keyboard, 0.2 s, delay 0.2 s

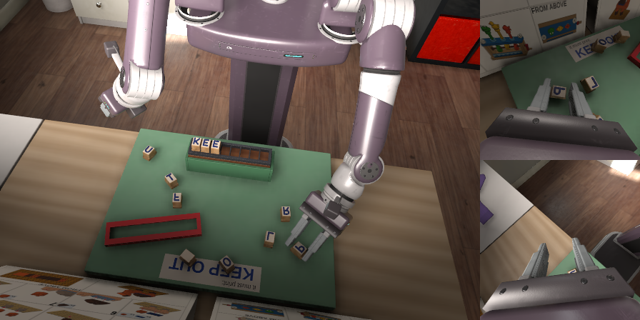R -254 582 572, -47 75 46, 70 0 71, 48. L 167 711 287, -49 72 -50, -71 1 70, 37. Base. Camera 765, 4 81 59, 100 -5 0

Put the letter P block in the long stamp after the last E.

L> x16
